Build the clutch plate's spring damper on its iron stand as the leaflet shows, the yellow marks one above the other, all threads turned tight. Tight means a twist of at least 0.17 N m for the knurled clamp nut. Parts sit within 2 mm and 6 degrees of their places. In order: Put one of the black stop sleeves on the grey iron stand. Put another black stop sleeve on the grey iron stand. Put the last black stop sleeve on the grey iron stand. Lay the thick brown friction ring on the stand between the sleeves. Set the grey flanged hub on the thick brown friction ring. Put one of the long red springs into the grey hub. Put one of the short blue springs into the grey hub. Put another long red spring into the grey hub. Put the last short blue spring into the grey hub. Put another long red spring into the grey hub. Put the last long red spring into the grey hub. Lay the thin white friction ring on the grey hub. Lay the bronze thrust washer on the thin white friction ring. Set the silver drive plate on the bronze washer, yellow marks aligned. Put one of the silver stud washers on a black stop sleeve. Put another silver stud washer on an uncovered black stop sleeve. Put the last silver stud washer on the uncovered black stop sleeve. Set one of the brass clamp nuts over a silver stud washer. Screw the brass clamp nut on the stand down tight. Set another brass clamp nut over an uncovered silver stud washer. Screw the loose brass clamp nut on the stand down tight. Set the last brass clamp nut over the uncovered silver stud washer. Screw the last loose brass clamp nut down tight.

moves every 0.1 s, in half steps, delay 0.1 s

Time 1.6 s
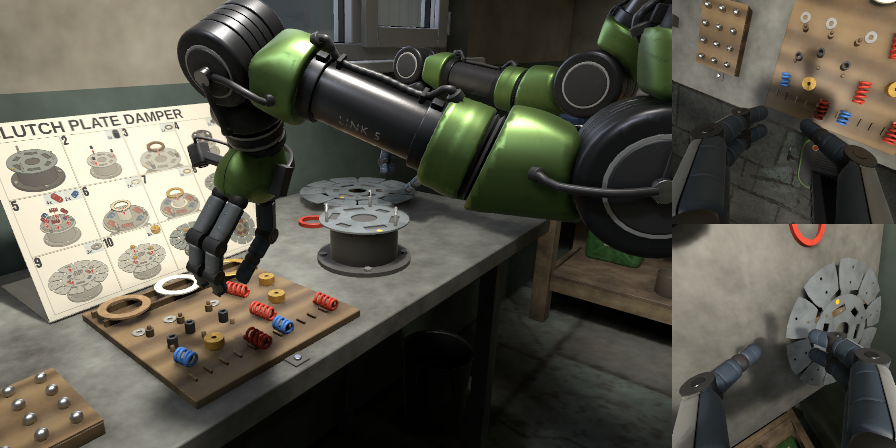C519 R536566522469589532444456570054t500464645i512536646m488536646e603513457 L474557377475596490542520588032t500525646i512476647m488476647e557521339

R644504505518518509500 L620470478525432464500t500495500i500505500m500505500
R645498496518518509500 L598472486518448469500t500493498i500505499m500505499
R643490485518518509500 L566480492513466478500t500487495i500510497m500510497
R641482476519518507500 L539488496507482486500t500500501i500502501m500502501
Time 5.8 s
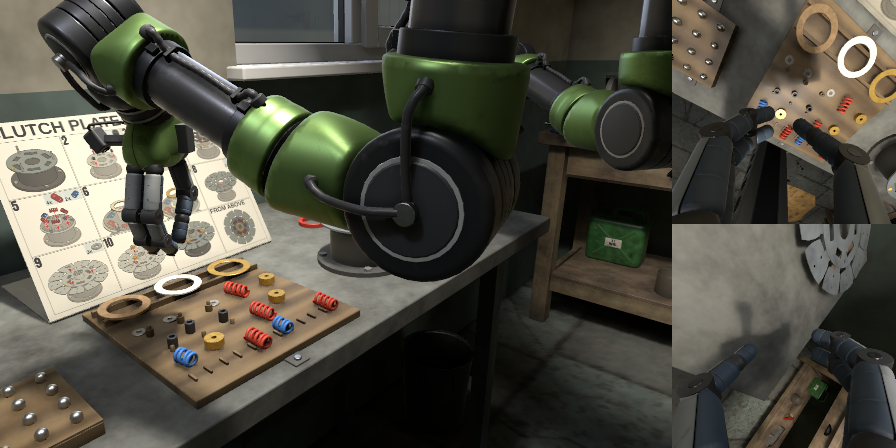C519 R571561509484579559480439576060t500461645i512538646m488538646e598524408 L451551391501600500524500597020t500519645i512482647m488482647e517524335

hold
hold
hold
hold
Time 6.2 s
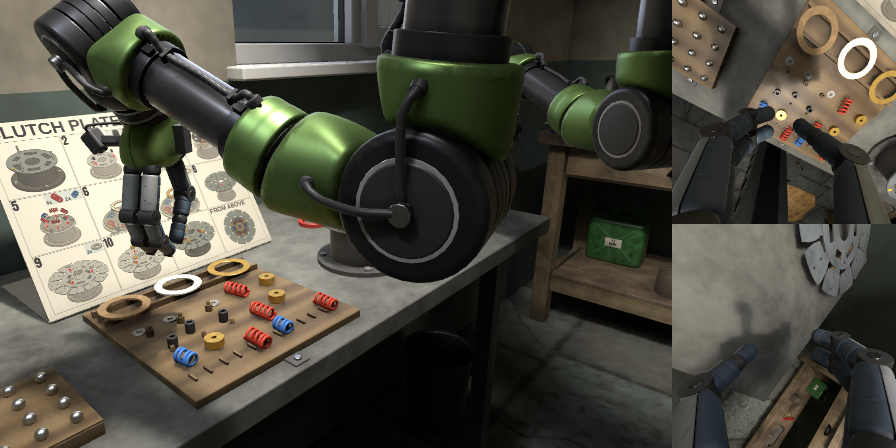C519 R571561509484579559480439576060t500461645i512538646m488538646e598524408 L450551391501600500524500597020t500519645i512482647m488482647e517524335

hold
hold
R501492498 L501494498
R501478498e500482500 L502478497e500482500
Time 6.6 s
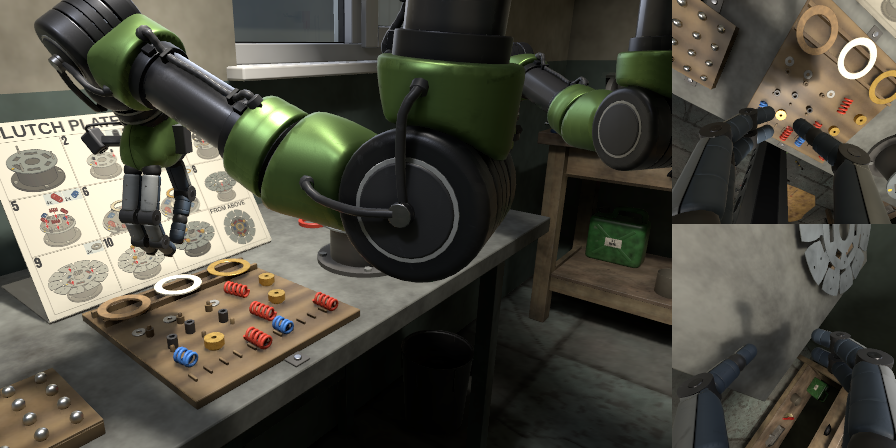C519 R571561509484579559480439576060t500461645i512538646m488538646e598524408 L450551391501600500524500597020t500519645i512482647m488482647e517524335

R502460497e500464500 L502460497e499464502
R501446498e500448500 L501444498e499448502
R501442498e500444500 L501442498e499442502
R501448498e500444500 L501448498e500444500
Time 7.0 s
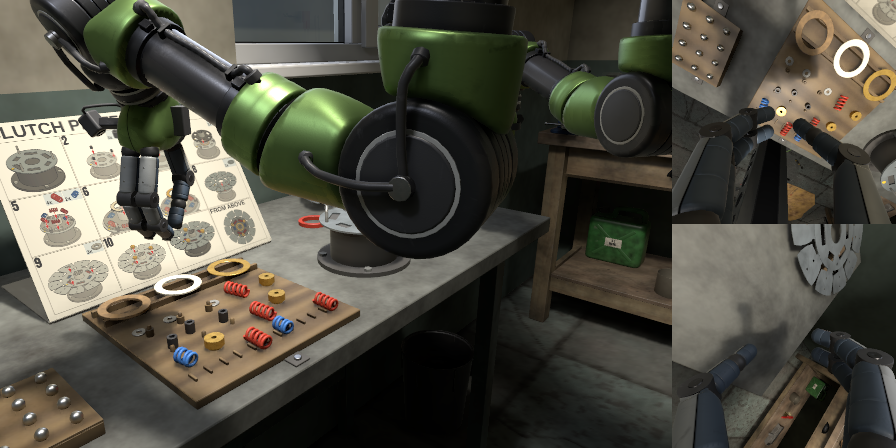C519 R571555509484579559480439576060t500461645i512538646m488538646e598519408 L450545391501600500524500597020t500519645i512482647m488482647e517520335

R501464498e500458500 L501464498e501458498
hold
hold
hold
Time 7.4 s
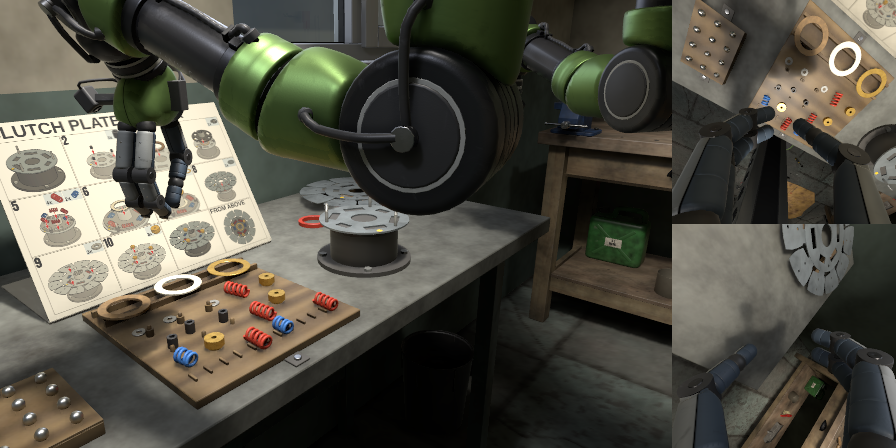C519 R571550509484579559480439576060t500461645i512538646m488538646e598512408 L450540391501600500524500597020t500519645i512482647m488482647e517512335

hold
L503518502500502500500
L505542509500504500500
L509580515500506500500
L508612519502510501500
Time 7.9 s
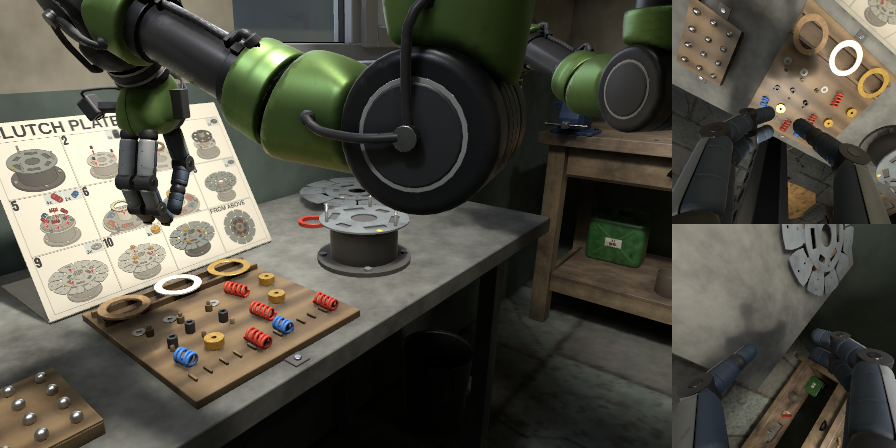C519 R571550509484579559480439576060t500461645i512538646m488538646e598512408 L451543392501600500525500597020t500519645i512482647m488482647e518512335

L509634520502510501500
L509642520502512501500
L509630517500510503500
L508610516500508503500
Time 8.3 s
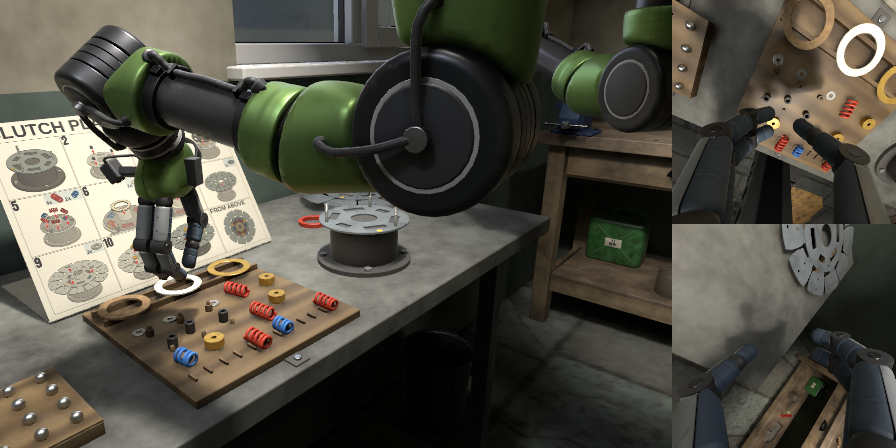C519 R571550509484579559480439576060t500461645i512538646m488538646e598512408 L452564396501600500531500595020t500519645i512482647m488482647e520512334

L507576511500506503500
L503544505
hold
hold
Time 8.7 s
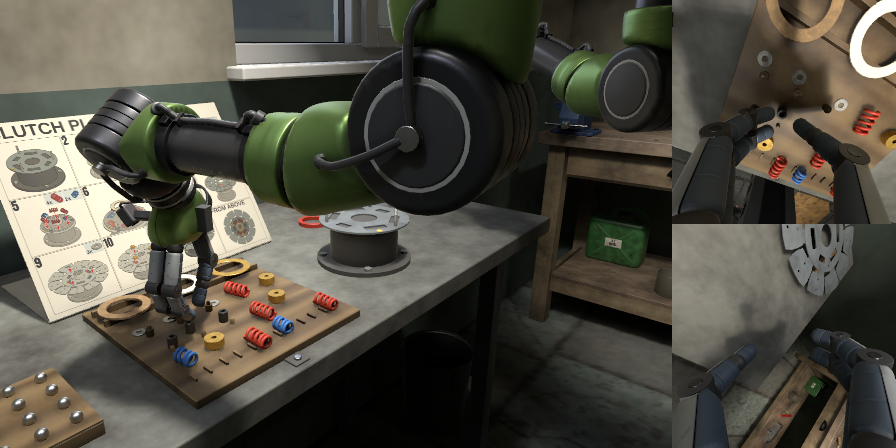C519 R571550509484579559480439576060t500461645i512538646m488538646e598512408 L452577398500600500534500594020t500519645i512482647m488482647e519512335

hold
hold
L499516502501500498500
L498532503
L496536502
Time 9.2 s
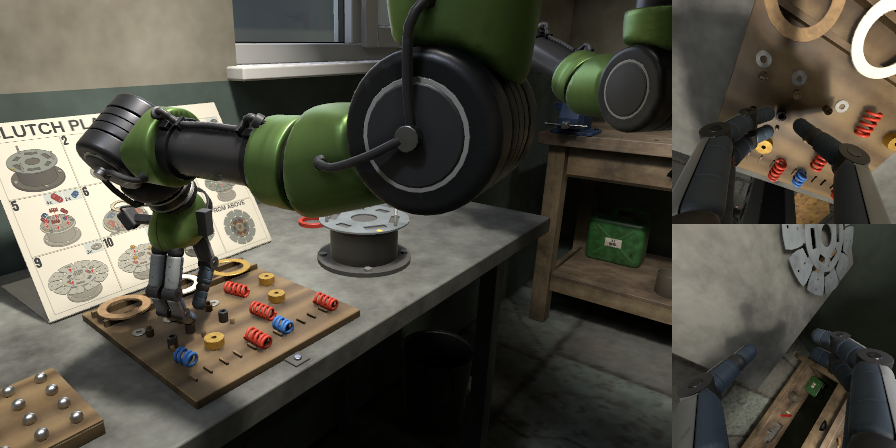C519 R571550509484579559480439576060t500461645i512538646m488538646e598512408 L452578398500600500534500594020t500519645i512482647m488482647e519512335

L497526500
L500514500
hold
hold
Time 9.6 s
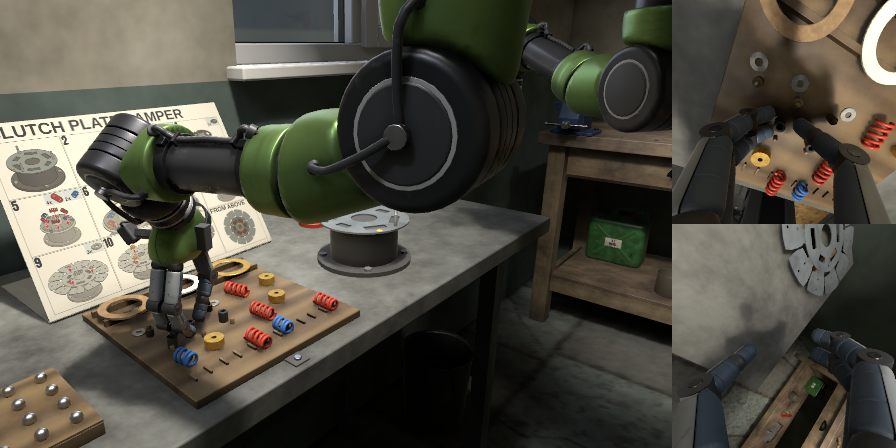C519 R571550509484579559480439576060t500461645i512538646m488538646e598512408 L452582398500600500534500594020t500519645i512482647m488482647e517512336

hold
Lt500497501i500505500m500505500
Lt500496501
Lt500495500i500506500m500506500
Lt500494500i500506500m500506500
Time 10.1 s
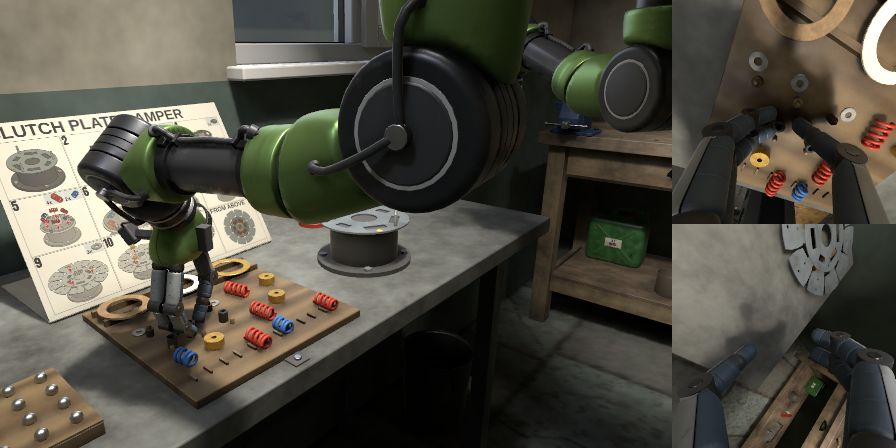C519 R571550509484579559480439576060t500461645i512538646m488538646e598512408 L452583398500600500534500594015t500517646i512485647m488485647e517512336

Lt500494500i500506500m500506500
Lt500494500i500506500m500506500
Lt500496500i500506500m500506500
Lt500497499i500502499m500502499
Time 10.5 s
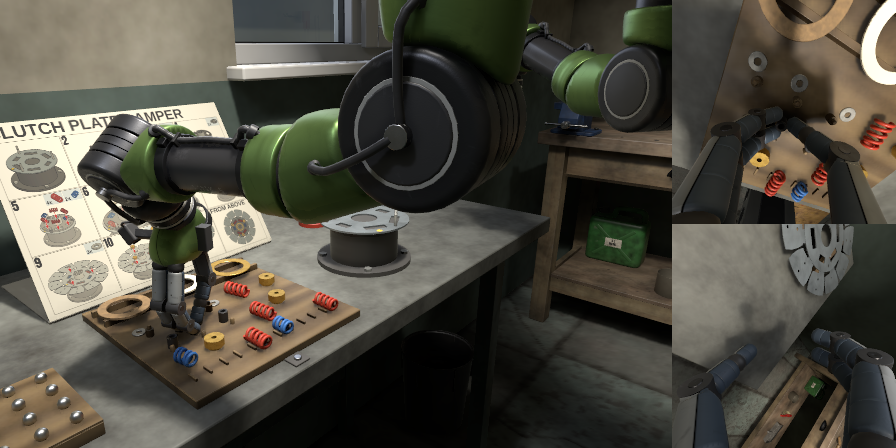C519 R571550509484579559480439576060t500461645i512538646m488538646e598512408 L452582398500600500534500594004t500511646i512490647m488491647e517512336

L501496498t500495497i500503498m500504498
L508474503500506500500i500502498
L518448512500514500500t500493498i500504499m500506498
L546436532499528502500i500504499
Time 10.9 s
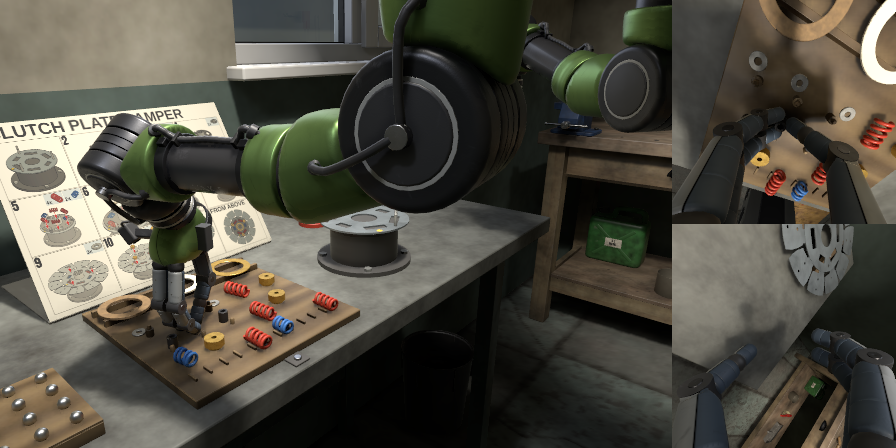C519 R571550509484579559480439576060t500461645i512538646m488538646e598512408 L452582398500600500535500594001t500510645i512492647m488491647e518512336

L575438554497540500500
L598446570497548500500
L607452577497552500500
L610454580499552502500
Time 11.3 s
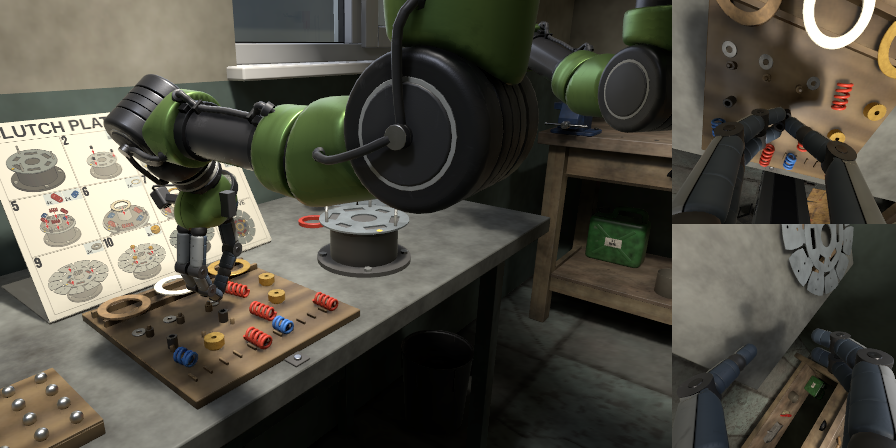C519 R571550509484579559480439576060t500461645i512538646m488538646e598512408 L461572405500600499551501586000t500509646i512493647m488491648e519512335

L612454581499552502500
L612454581499552502500
L612454581499552502500
L612454581499552502500
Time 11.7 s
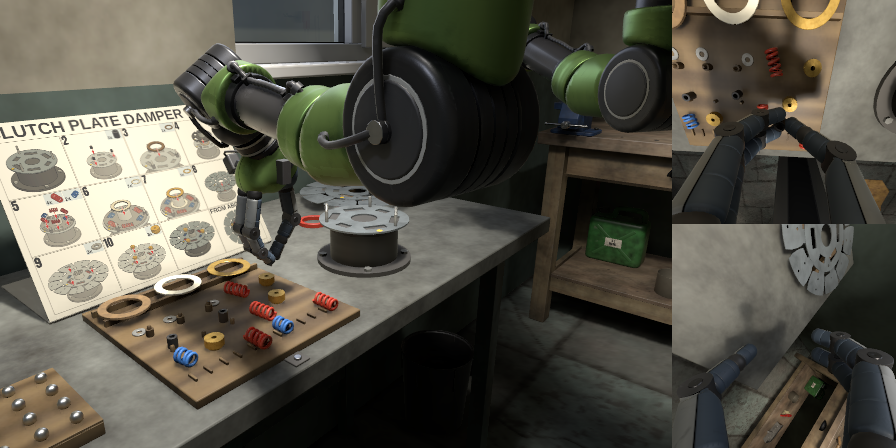C519 R571550509484579559480439576060t500461645i512538646m488538646e598512408 L479565418498600498573503568000t500509646i512493647m488491648e518512338

L612456581499552502500
L612460584500552500500
L613464582500552500500
L613472582500552500500
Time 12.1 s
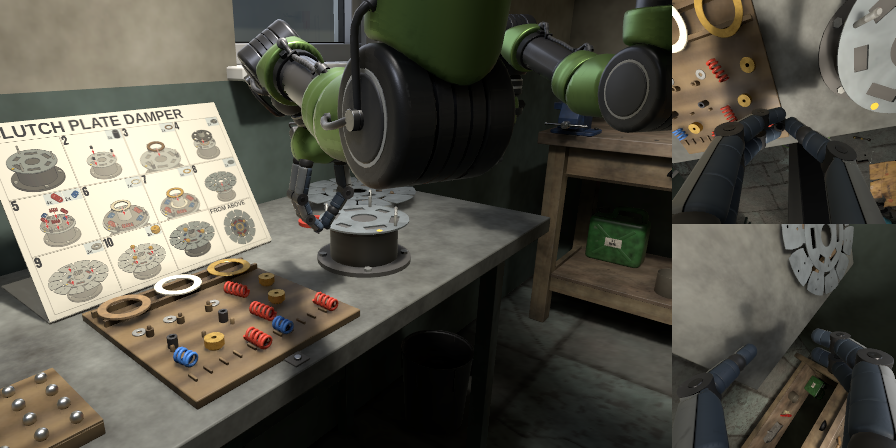C519 R571550509484579559480439576060t500461645i512538646m488538646e598512408 L496558432495600498590505544000t500509646i512493647m488491648e516511346

L615480583499552502500
L613488582499552502500
L607492577500548503500
L585500560502538501500t500495498i500502499m500507497
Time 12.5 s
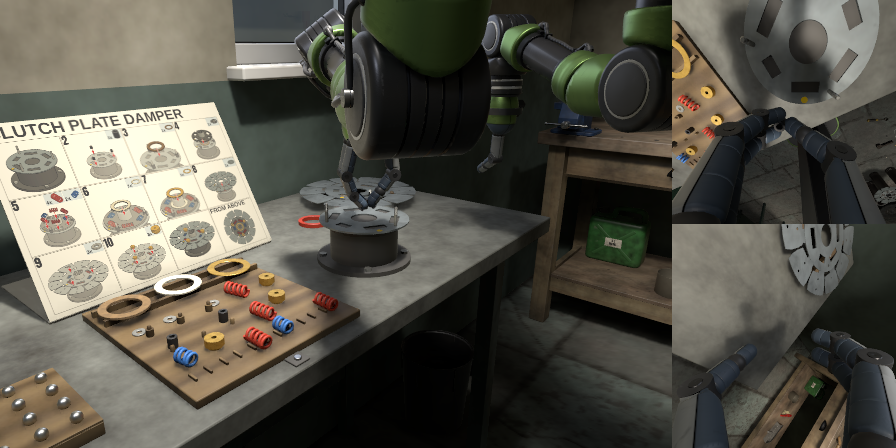C519 R571550509484579559480439576060t500461645i512538646m488538646e598512408 L514555445494600499598506517000t500509646i512493647m488491648e517508359

L560506540502528501500
L532508520
L515508507
L503504500501502498500
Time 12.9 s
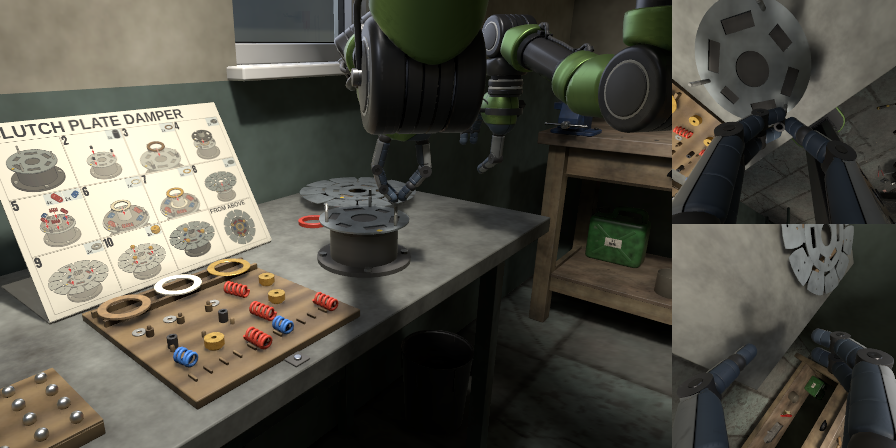C519 R571550510484579559480439576060t500461645i512538646m488538646e598512408 L525555454492600500600508500000t500509646i512493647m488491648e519505368

hold
L500500497
Lt500496498
Li500501499
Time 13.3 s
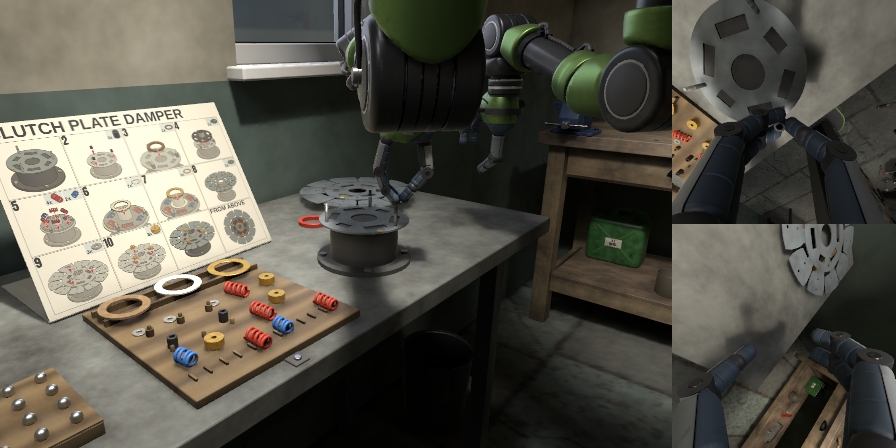C519 R571550509484579559480439576060t500461645i512538646m488538646e598512408 L526556454493600500600507498000t500509646i512493647m488491648e519505368

Li500501500
hold
Li500503499m500505498
hold
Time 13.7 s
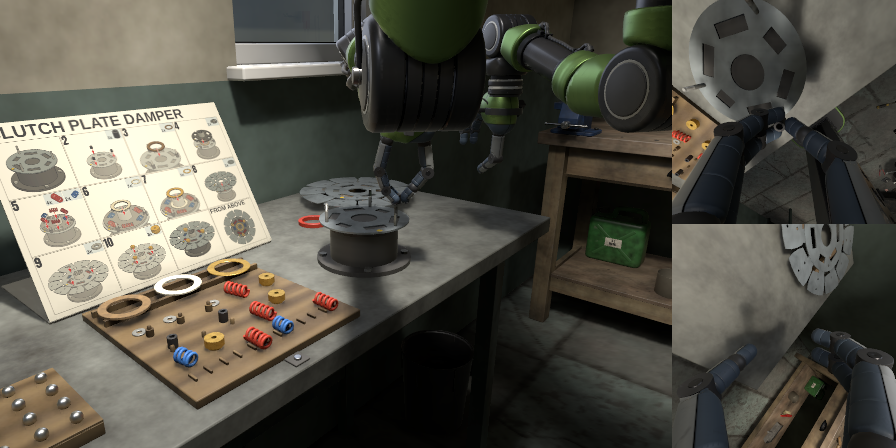C519 R571550509484579559480439576060t500461645i512538646m488538646e598512408 L526556454493600500600507498000t500509646i512492647m488491647e519505368

hold
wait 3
L498498496
hold
hold
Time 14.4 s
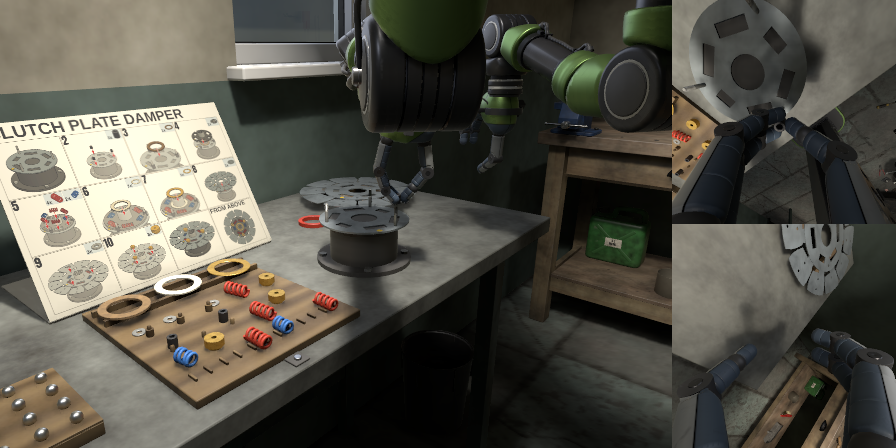C519 R571550509484579559480439576060t500461645i512538646m488538646e598512408 L526556454493600500600507498000t500509646i512493647m488491647e519505368

L501500496
L499502494
L499504494
L498508496
L500510497
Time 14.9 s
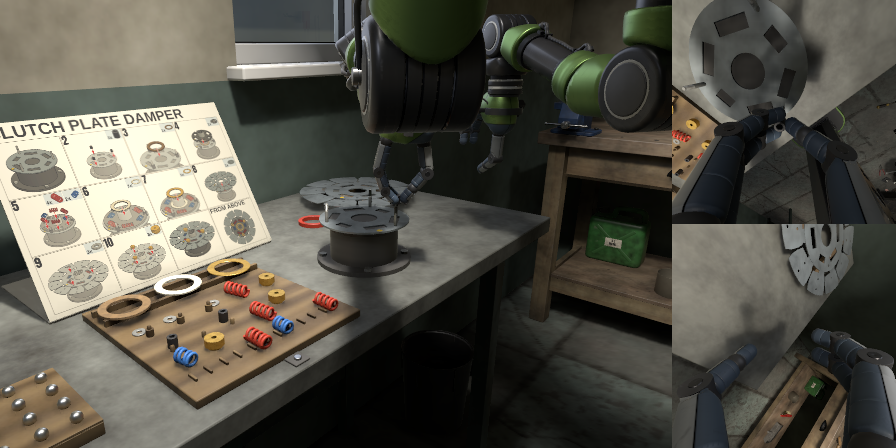C519 R571550509484579559480439576060t500461645i512538646m488538646e598512408 L526556454493600500600507498000t500509646i512493647m488491647e519505368

L500512497
L500512497
L500512497
L500514497
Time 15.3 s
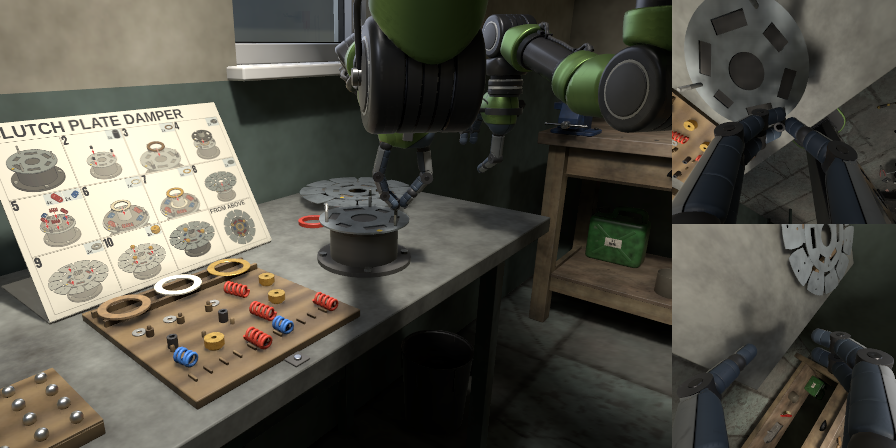C519 R571550509484579559480439576060t500461645i512538646m488538646e598512408 L526558454493600500600507498000t500509646i512493647m488491647e519505368

L500514497
L501514496
L501512496
L501512496
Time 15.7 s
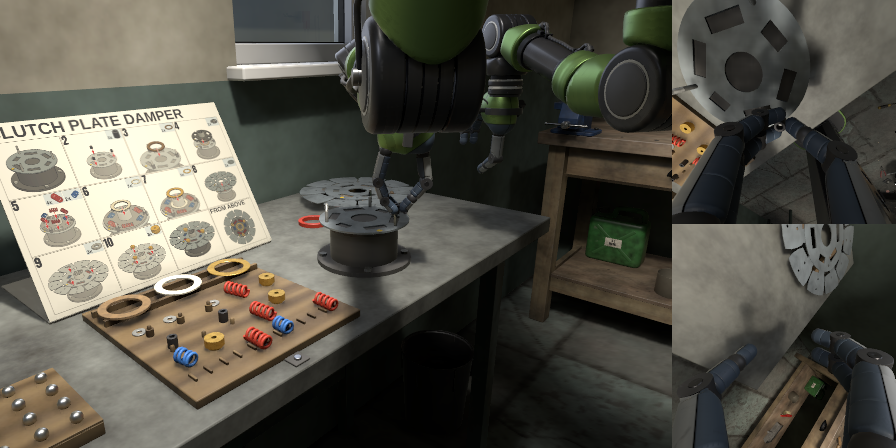C519 R571550509484579559480439576060t500461645i512538646m488538646e598512408 L526561454493600500600507498000t500509646i512493647m488491647e519505368

L500512497t500495498m500506498
L500514497i500503499
L500514497
L501514496
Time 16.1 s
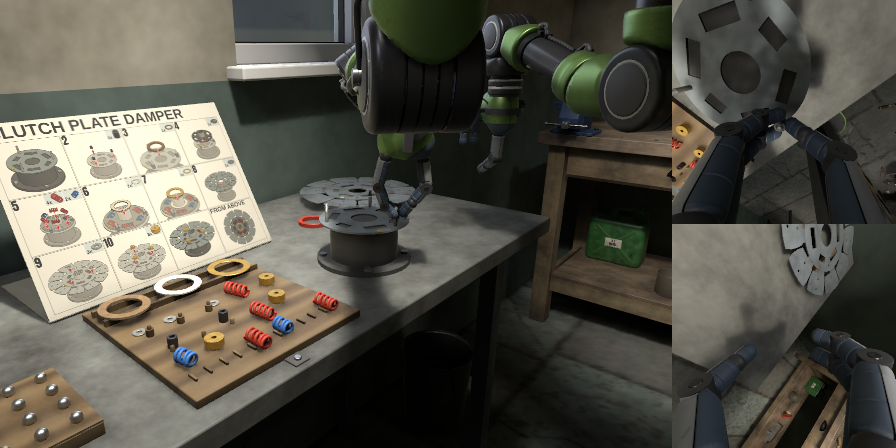C519 R571550509484579559480439576060t500461645i512538646m488538646e598512408 L526563454493600500600507498000t500509646i512493647m488491647e519505368

L501512496
L501510496
hold
hold
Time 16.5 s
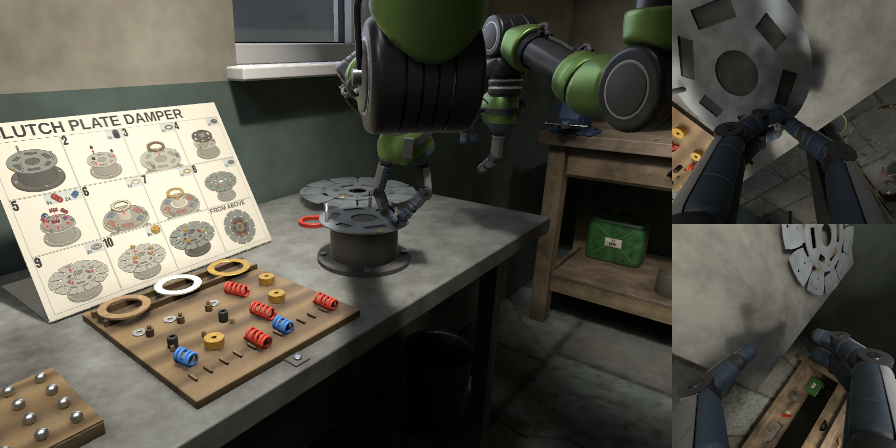C519 R571550509484579559480439576060t500461645i512538646m488538646e598512408 L526565454493600500600507498000t500509646i512493647m488491647e519505368

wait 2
Lt500497499i500502499m500503499
L500498497t500501500i500501500m500501500
Lt500502500i500498500m500498500
L500494497t500503500i500497500m500497500
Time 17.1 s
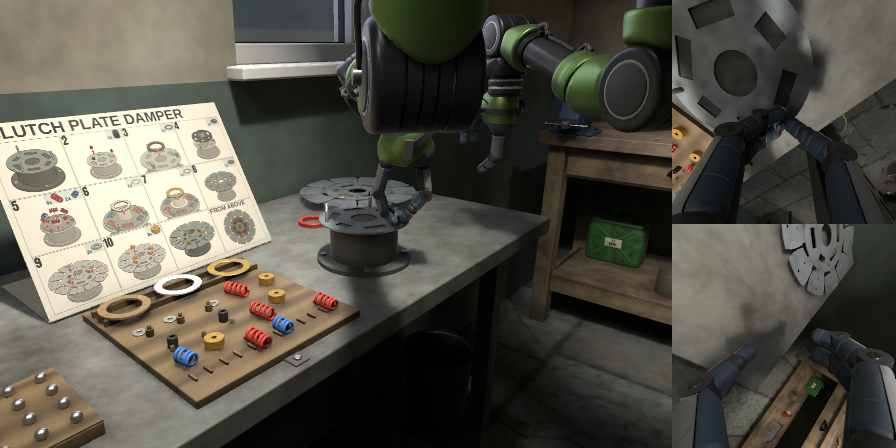C519 R571550509484579559480439576060t500461645i512538646m488538646e598512408 L526565454493600500600507498001t500510646i512493647m488490648e519505368

L501474496t500504500i500496500m500496500
L495450493500498500500t500507500i500491500m500492500
L473440476501488498500t500507500i500489500m500491499
L444446455500478497500i500491499m500495499
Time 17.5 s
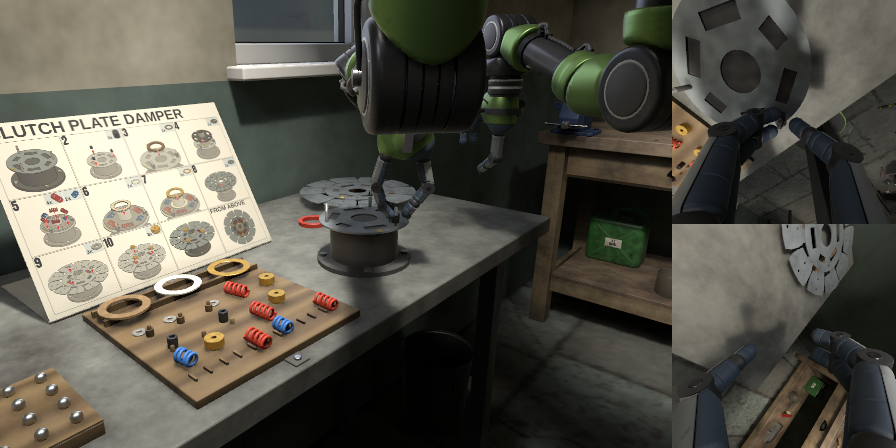C519 R571550509484579559480439576060t500461645i512538646m488538646e598512408 L526561454493600500600507498013t500515646i512486647m488485648e519506368

L415466433500468497500i500497500
L398484419500462497500
L391502412500460497500m500501500
L390516410500458497500i500501500
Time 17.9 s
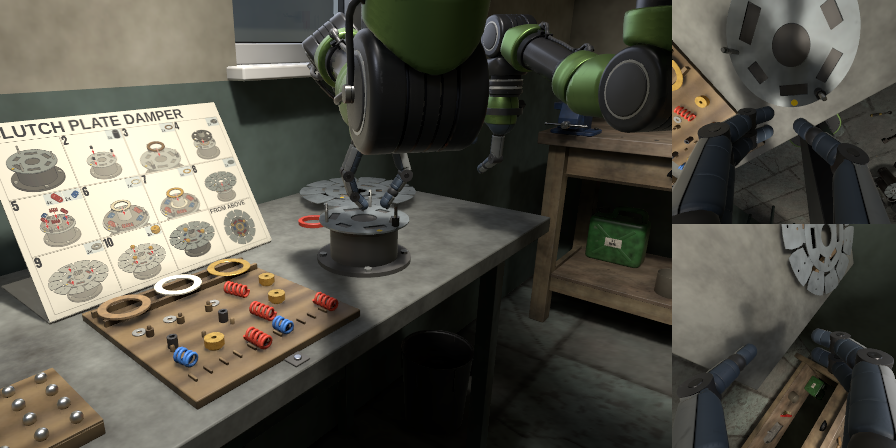C519 R571550509484579559480439576060t500461645i512538646m488538646e598512408 L513556444495600499599505515021t500519646i512481647m488481647e517508359

L390528410500458497500
L390538413501458498500
L392546414501458498500
L393550416501458498500
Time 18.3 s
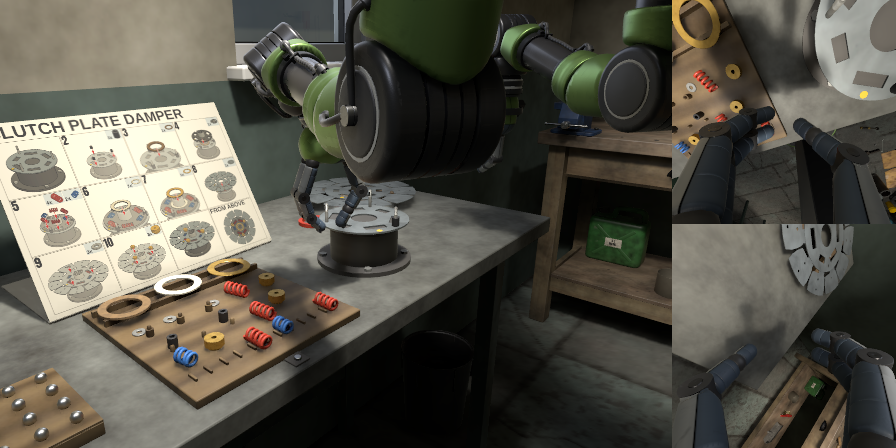C519 R571550509484579559480439576060t500461645i512538646m488538646e598512408 L495560430497600499593503537020t500519646i512482647m488482647e516511347

L395550414501458498500
L395550414501458498500
L395550414501458498500
L398550419501460498500
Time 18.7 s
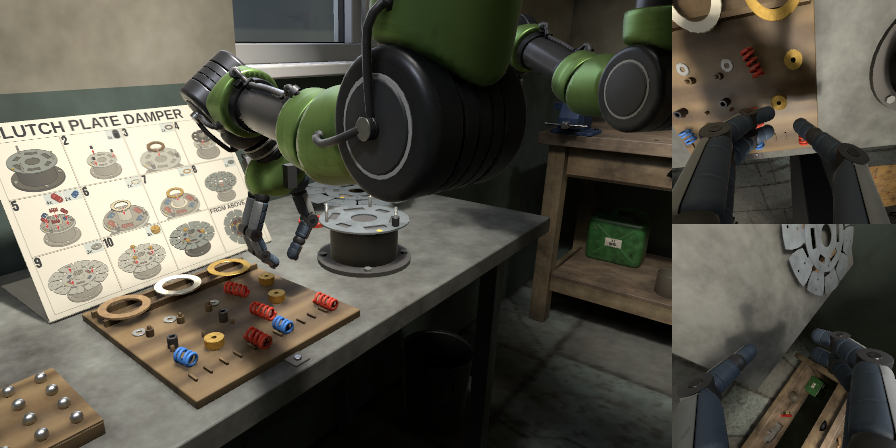C519 R571550509484579559480439576060t500461645i512538646m488538646e598512408 L478568417500600499581501558020t500519646i512482647m488482647e517512339

L411546429500464500500
L428538443502472501500
L454524461500480503500
L476514479
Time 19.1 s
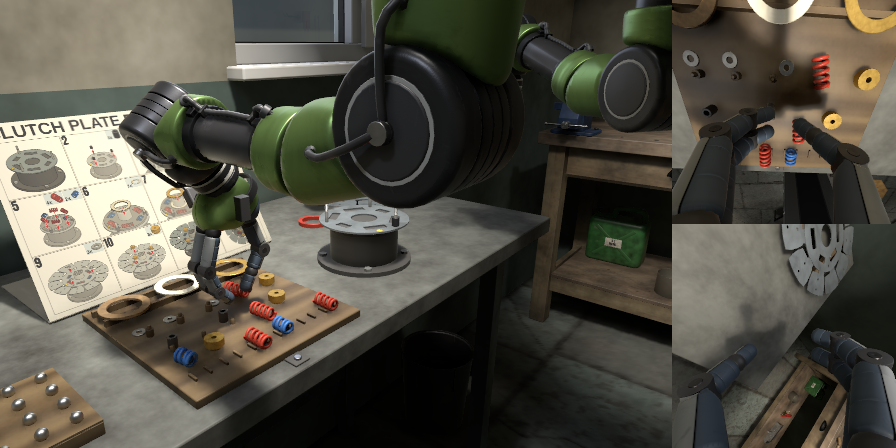C519 R571550509484579559480439576060t500461645i512538646m488538646e598512408 L464576406501600500569499572020t500519646i512482647m488482647e517512337

hold
L498502496
L500500497500500500500
hold
hold
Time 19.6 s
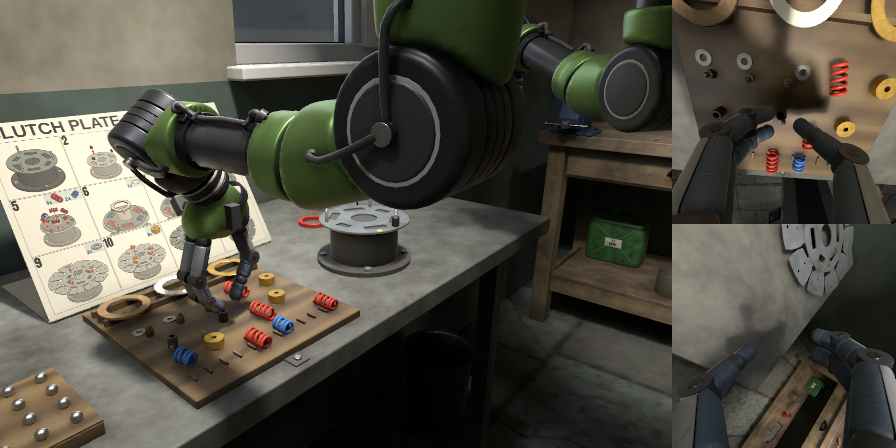C519 R571550509484579559480439576060t500461645i512538646m488538646e598512408 L462577404500600500567500575020t500519646i512482647m488482647e517512337

L500516500
L500530500
L502534501
L502526501
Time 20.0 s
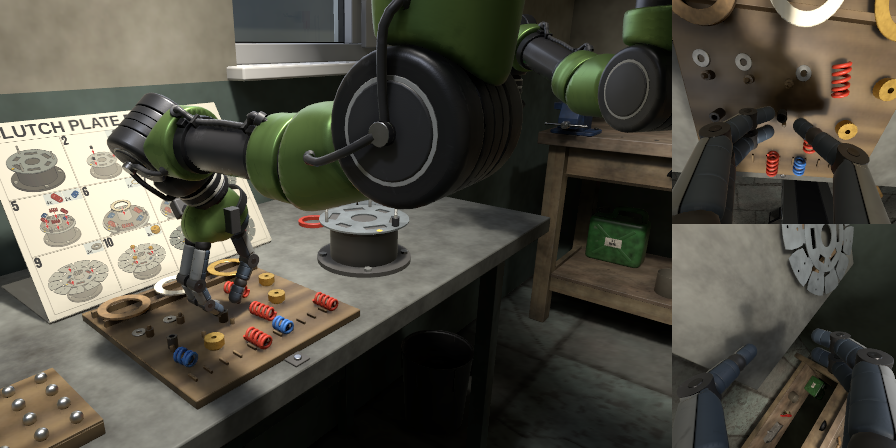C519 R571550509484579559480439576060t500461645i512538646m488538646e598512408 L462579404500600500567500575020t500519646i512482647m488482647e516512337

hold
L501504498
hold
hold
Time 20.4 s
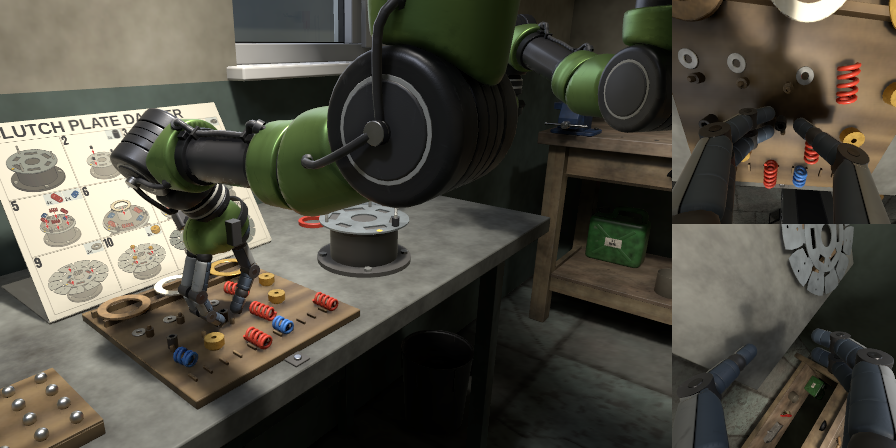C519 R571550509484579559480439576060t500461645i512538646m488538646e598512408 L462582405500600500567500575020t500519646i512482647m488482647e516512338

Lt500494500i500505500m500505500
hold
Lt500494500i500505500m500506500
Lt500494500i500506500m500506500
Lt500494500i500506500m500506500
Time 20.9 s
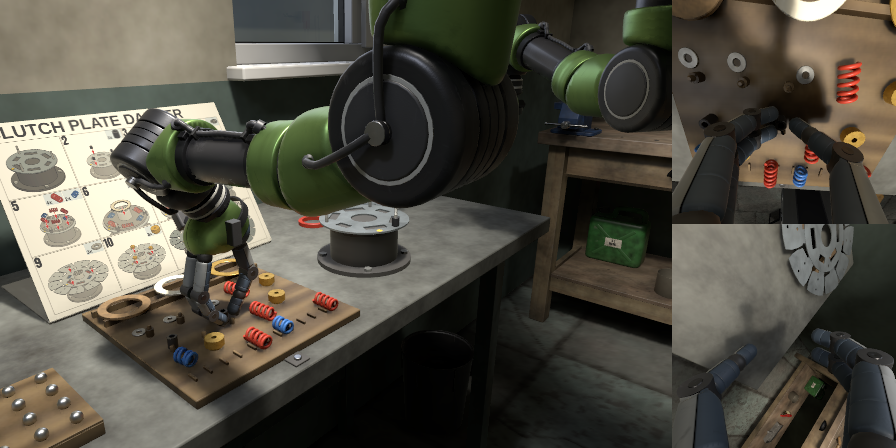C519 R571550509484579559480439576060t500461645i512538646m488538646e598512408 L462582405500600500567500575010t500514646i512486647m488487647e516512338

Lt500494500i500506500m500506500
Lt500499499i500501499m500506499
Lt500496498i500503498m500503498
Lt500494497i500504498m500504498
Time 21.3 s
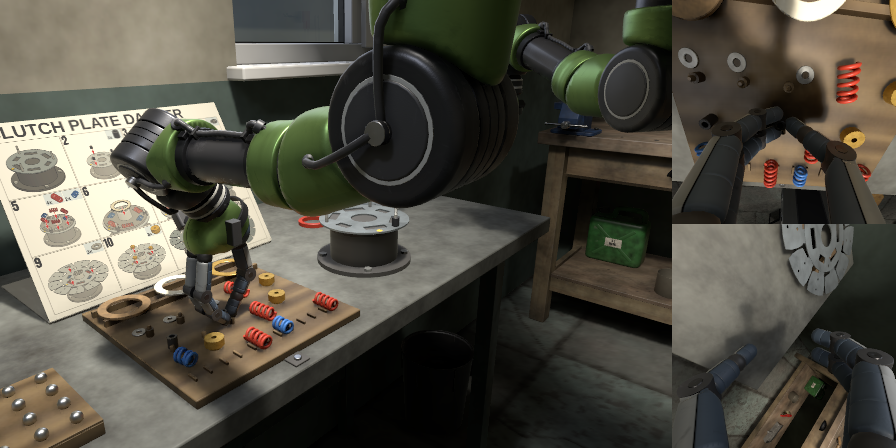C519 R571550509484579559480439576060t500461645i512538646m488538646e598512408 L462582405500600500567500575002t500510647i512490647m488491648e516512338

hold
L502486501
L505460507m500504498
L517440526
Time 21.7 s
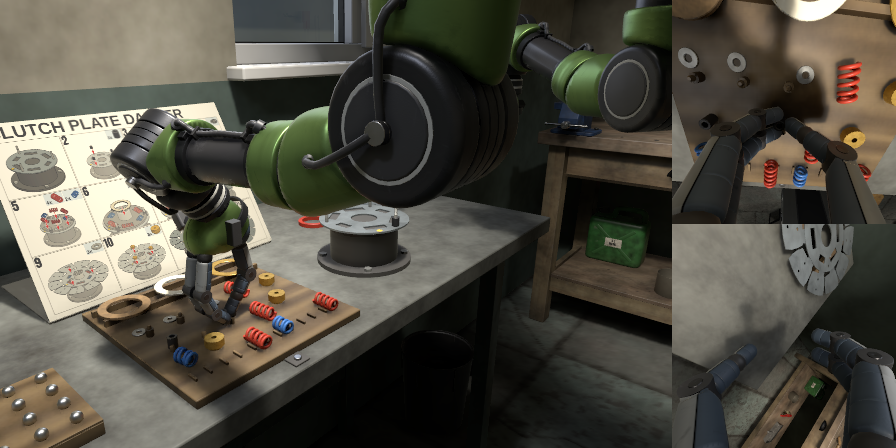C519 R571550509484579559480439576060t500461645i512538646m488538646e598512408 L462582405500600500567500575001t500509645i512491647m488491647e516512338

L537432557499500502500
L555434585498502503500
L565438602
L568440607498502503500
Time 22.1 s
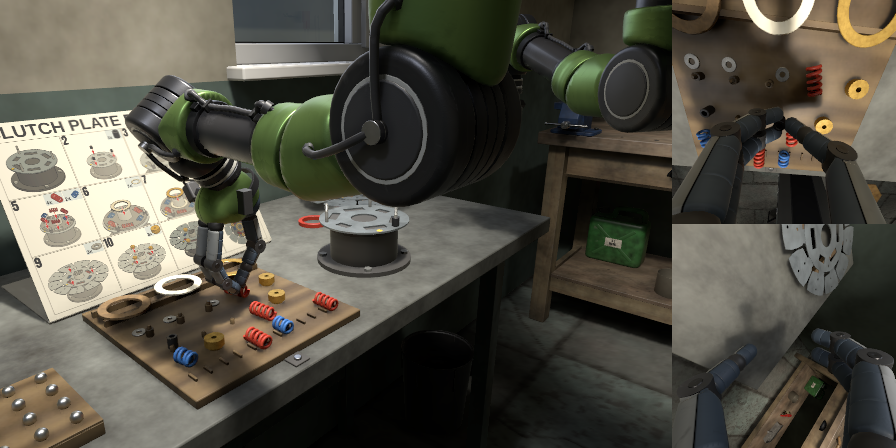C519 R571550509484579559480439576060t500461645i512538646m488538646e598512408 L466573412499600499567501574001t500509645i512491647m488491647e516512339

L570444609
L570444609497502500500
L570444609499502502500
L570446609499502502500
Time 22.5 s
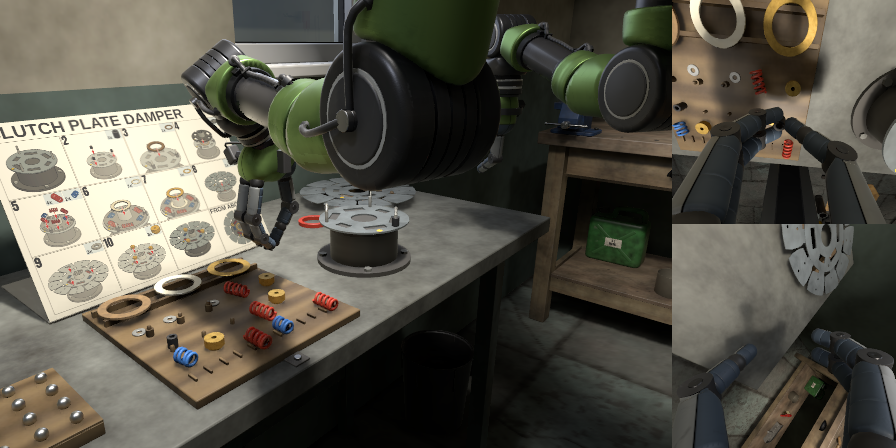C519 R571550509484579559480439576060t500461645i512538646m488538646e598512408 L477564429498600497567504574001t500509645i512491647m488491647e514511345

L571452610499500502500
L571462610499500502500
L571472610499500502500
L561486594499502502500
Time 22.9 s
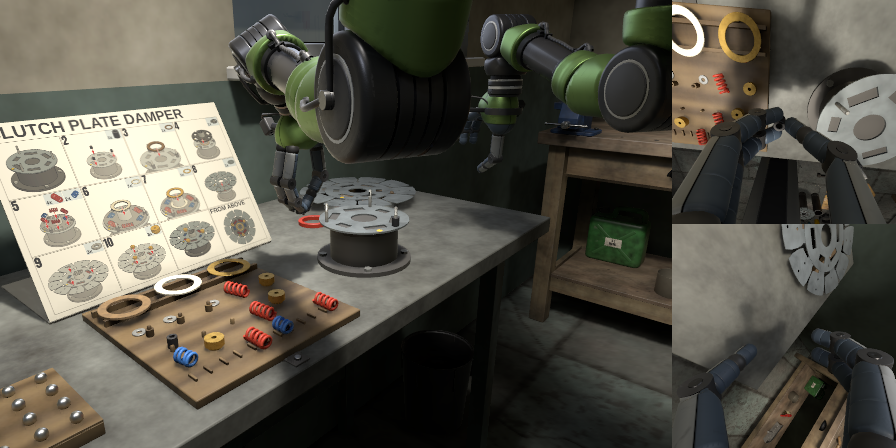C519 R571550509484579559480439576060t500461645i512538646m488538646e598512408 L486557445496600496568505573001t500509645i512491647m488491647e511508357

L545498569
L527506540
L512508517
L505506504
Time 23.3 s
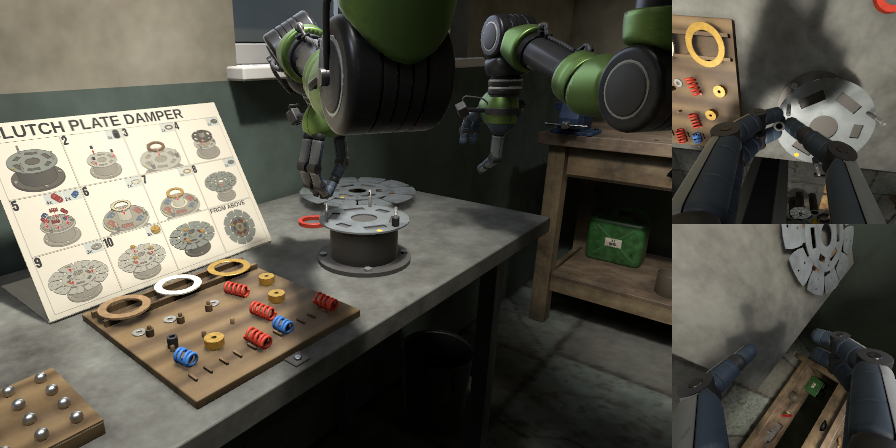C519 R571550510484579559480439576060t500461645i512538646m488538646e598512408 L496555460495600495568507573001t500509645i512491647m488491647e511505367

hold
hold
hold
hold
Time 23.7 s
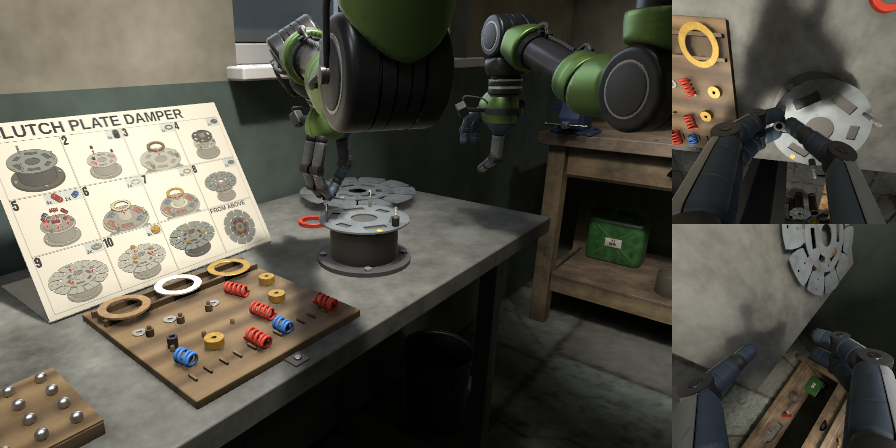C519 R571550509484579559480439576060t500461645i512538646m488538646e598512408 L496556461496600495568506573001t500509645i512491647m488491647e511505368

hold
L501500498
L502502501
L502504501
L502508501
L500510500
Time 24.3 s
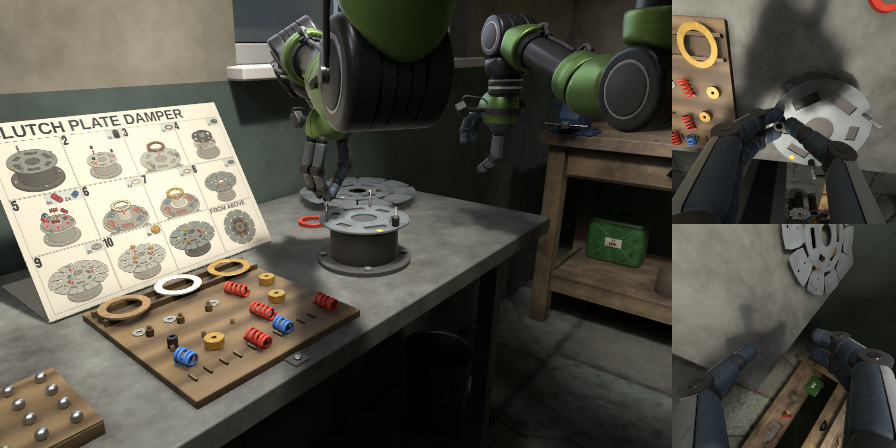C519 R571550509484579559480439576060t500461645i512538646m488538646e598512408 L496556461496600495568506573001t500509645i512491647m488491647e511505368

L500512497
L500512497
L500512497
L500514497
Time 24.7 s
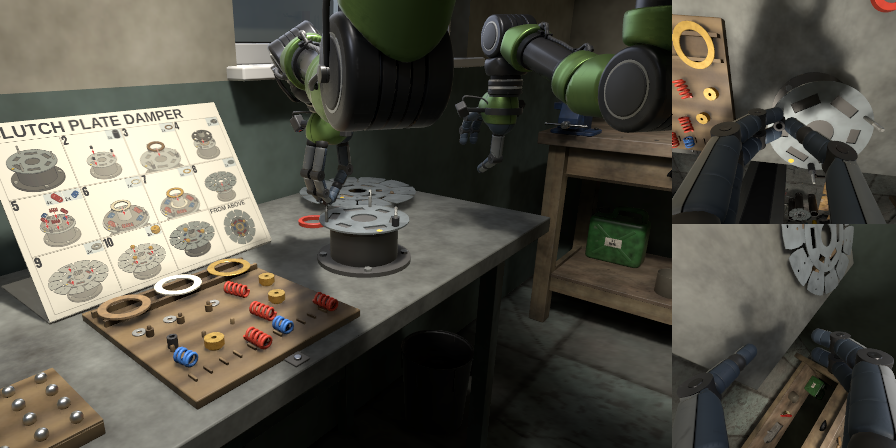C519 R571550509484579559480439576060t500461645i512538646m488538646e598512408 L496558462496600495568506573001t500509645i512491647m488491647e511505368

L500514497
L500514497
L500514497
L500512497
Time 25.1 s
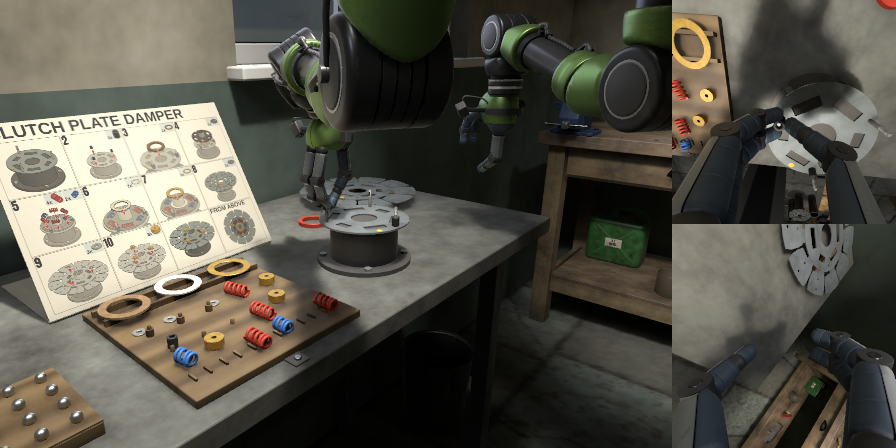C519 R571550509484579559480439576060t500461645i512538646m488538646e598512408 L496561462496600495568506573001t500509645i512491647m488491647e511505368

L501512498
L501514498
L501514498
L500514497
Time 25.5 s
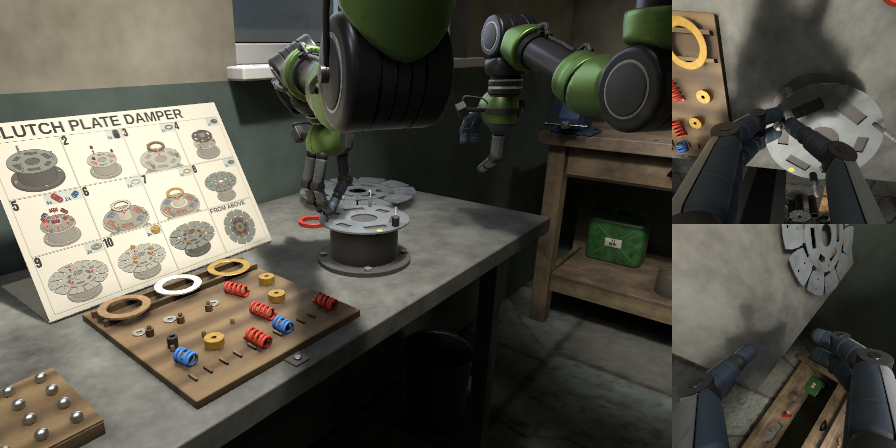C519 R571550509484579559480439576060t500461645i512538646m488538646e598512408 L496563462496600495568506573001t500508645i512491647m488491647e511505368

L500512497
L500510497
hold
hold
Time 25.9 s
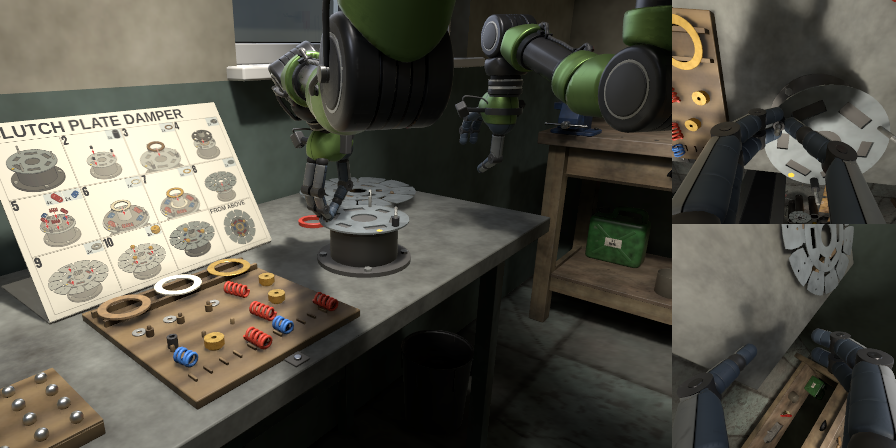C519 R571550509484579559480439576060t500461645i512538646m488538646e598512408 L496565462496600495568506573000t500508645i512491647m488491647e511505368

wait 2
Lt500497499i500502499m500503499
Lt500503499i500498499m500498499
Lt500509500i500493500m500493500
L501494498t500510500i500492500m500492500
